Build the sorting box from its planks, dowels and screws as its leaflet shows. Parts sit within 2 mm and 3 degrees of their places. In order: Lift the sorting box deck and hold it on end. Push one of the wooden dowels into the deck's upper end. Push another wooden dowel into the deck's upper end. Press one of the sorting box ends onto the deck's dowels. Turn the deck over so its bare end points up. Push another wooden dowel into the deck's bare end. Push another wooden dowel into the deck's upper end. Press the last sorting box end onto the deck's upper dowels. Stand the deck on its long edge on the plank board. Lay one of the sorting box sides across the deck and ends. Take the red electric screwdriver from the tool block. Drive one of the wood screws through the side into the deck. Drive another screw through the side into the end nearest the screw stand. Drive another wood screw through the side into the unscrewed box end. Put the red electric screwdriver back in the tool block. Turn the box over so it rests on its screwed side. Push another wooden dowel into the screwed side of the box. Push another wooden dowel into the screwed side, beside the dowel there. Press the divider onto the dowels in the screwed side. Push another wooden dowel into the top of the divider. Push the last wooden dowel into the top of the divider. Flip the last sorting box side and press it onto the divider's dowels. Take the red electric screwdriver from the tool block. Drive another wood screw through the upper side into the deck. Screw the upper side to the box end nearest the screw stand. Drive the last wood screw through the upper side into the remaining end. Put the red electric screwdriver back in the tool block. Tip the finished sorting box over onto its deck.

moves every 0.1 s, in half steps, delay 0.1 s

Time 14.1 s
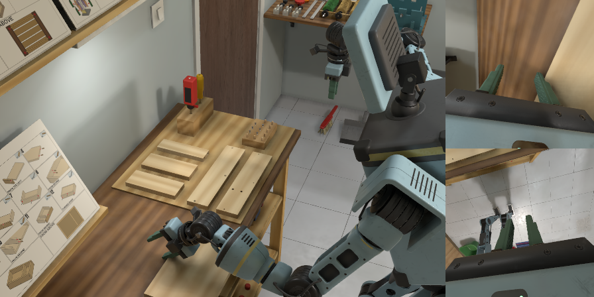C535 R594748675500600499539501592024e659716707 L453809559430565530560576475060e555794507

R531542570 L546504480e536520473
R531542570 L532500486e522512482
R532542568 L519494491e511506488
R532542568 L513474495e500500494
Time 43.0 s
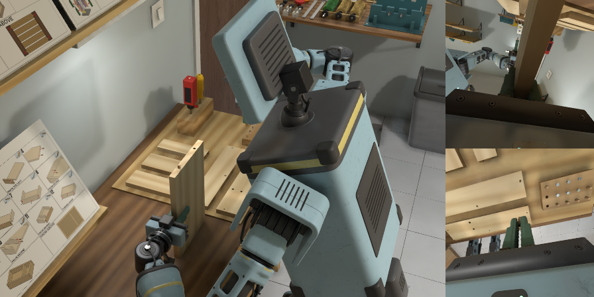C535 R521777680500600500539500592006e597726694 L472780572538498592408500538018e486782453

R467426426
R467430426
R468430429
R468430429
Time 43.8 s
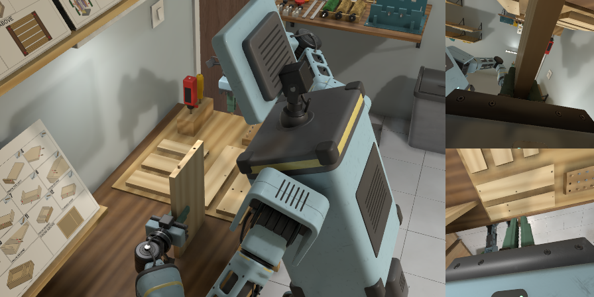C535 R507745648500600501539499592006e566710694 L472780572539498592408500539018e486782453

R463448422
R463456419
R463466416499498501500e428458455
R460472414e430458449
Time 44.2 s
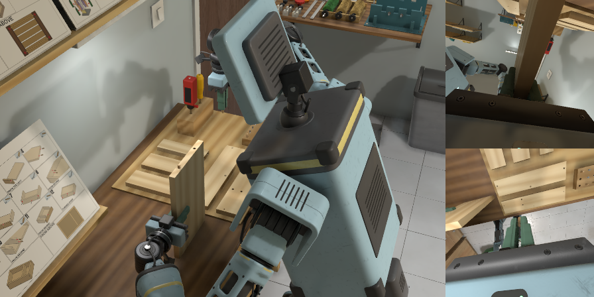C535 R500733631501600501539499592006e549701686 L472780572539498592408500539018e486782453

R457480411e430462443
R458488410
R458494410
R461502415
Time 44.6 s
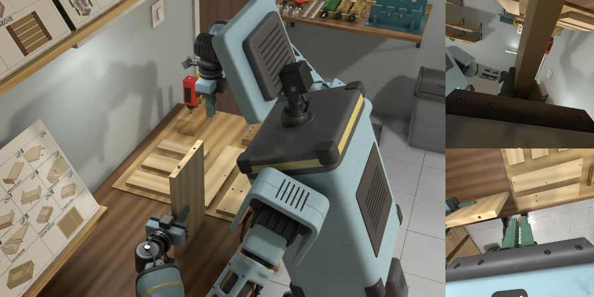C535 R491729612500600500539500592006e533692674 L472780572539498592408500539018e486781453

R469516430
R475526450
R486526474e482502481
R494522489
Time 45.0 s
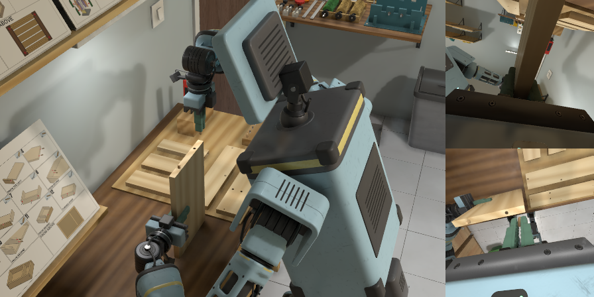C535 R484731597500600500538499592006e522691663 L472780572539498592408500539018e486781453

R500514497
hold
hold
hold
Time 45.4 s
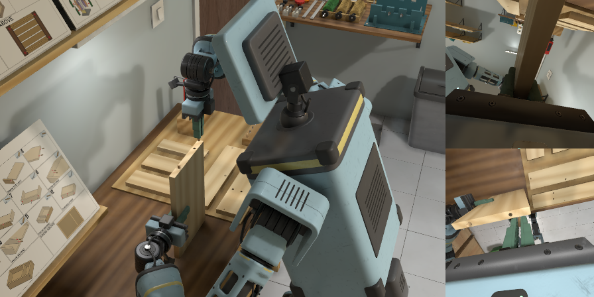C535 R484735595500600500539500592006e521692662 L472780572539499592408500539018e486781453

R496502496
R491506489
R487510485
R484512482
R490516485
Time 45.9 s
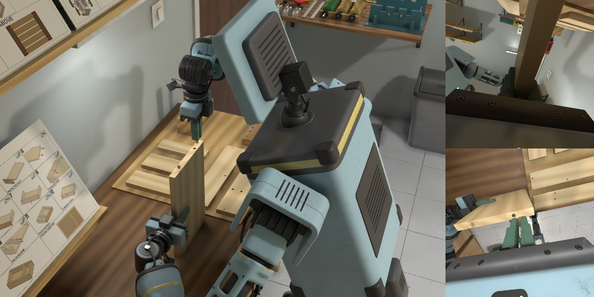C535 R482736593500600500539500592006e520692660 L472780572539499592408500539018e486781453

R494518492
R497518497
R499516499
R500514500
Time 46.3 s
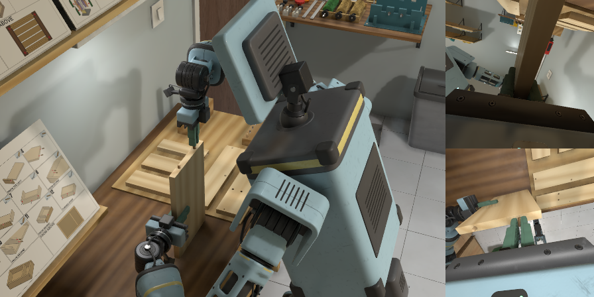C535 R481739591500600500538500592006e517694659 L472780572538499592408500538018e486781453

R500514500
hold
hold
R500500500500500500500
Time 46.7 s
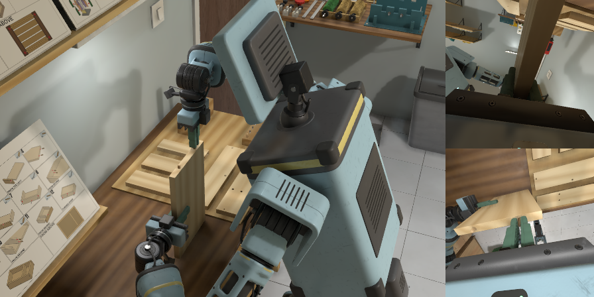C535 R481740591500600500538500592006e517695659 L472780572538499592408500538018e486781453

hold
hold
R500500500
R500500500500500500514
hold
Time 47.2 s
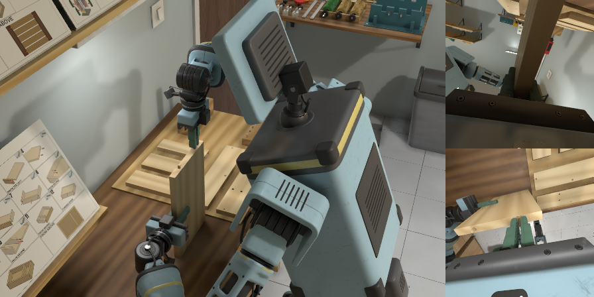C535 R481740591500600500538500592006e517695659 L472780572539499592408500539018e486781453

hold
hold
hold
R500492500
R500484500
